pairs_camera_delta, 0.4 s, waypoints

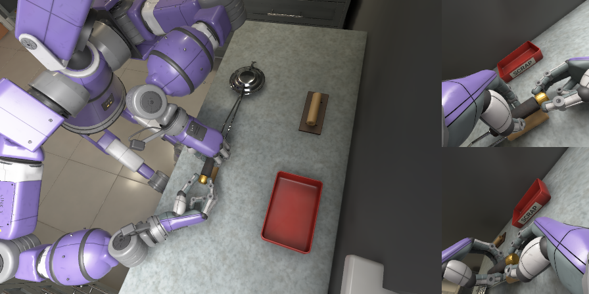R -45 86 608, 32 -87 37, 94 33 -5, 19, tips 17 29 124, 25 62 126, 6 62 126, -10 42 56. L -25 33 623, 16 44 89, -93 -23 28, 19, tips 15 -28 124, 21 -62 125, 4 -62 125, -13 -61 121. Base. Camera 633, -16 -44 -89

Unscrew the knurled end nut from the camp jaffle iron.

R: position x=+1 y=-1 z=+0 rotation rx=+13.5 ry=-36.3 rz=+15.9 grip=+11 thumb thumb_x=-1 thumb_y=-4 thumb_z=+0 index index_x=-1 index_y=+6 index_z=+0 middle middle_x=+0 middle_y=+7 middle_z=+0 ring ring_x=+0 ring_y=-2 ring_z=+7 | L: position x=+0 y=+0 z=+0 rotation rx=+0.1 ry=-0.1 rz=-0.2 grip=-15 thumb thumb_x=-1 thumb_y=-14 thumb_z=-4 index index_x=+0 index_y=+6 index_z=-2 middle middle_x=+0 middle_y=+4 middle_z=-2 ring ring_x=+0 ring_y=+2 ring_z=-1 | base forward=+0 left=+0 turn_left=+0.0
